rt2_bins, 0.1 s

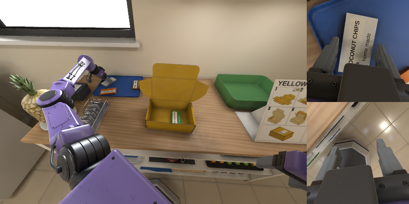R 390 -203 137, 26 0 -97, 0 -100 0, 67. L 438 775 30, 47 3 -88, 8 -100 0, 67. Base. Head 38 46. Camera 114 51 502, 55 43 -72, 62 -79 0

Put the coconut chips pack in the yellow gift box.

0 128 128 128 128 128 128 74 128 128 128 128 128 128 72 128 128 128 128 128
